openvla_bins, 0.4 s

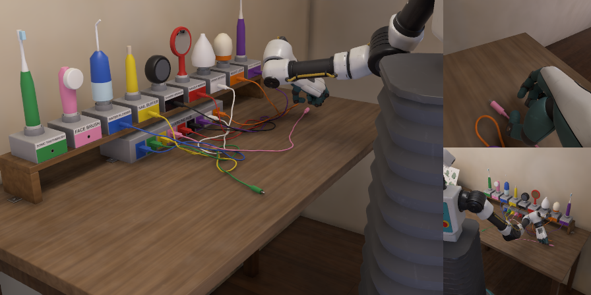R 263 -132 1633, 2 67 74, 100 -1 -3, 12, tips 17 28 106, 17 66 108, 6 44 74, -10 40 66, -21 39 59. Base. Camera 533, -1 -93 -38

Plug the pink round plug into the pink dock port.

128 130 128 128 128 128 32 128 128 128 128 128 128 128 128 128 128 128 128 128 128 128 128 128 128
